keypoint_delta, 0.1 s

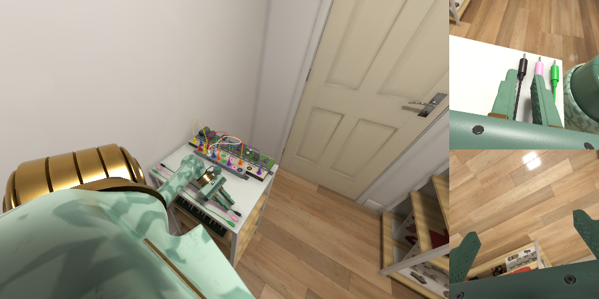R 449 201 -227, 0 100 0, -64 0 77, 110. L 18 585 330, 69 54 -49, -58 -1 -82, 18. Base. Head 50 42. Camera 621, 0 67 74, 100 0 0

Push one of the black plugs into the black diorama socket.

R500500500 L500501500501499501501499501 B500500500
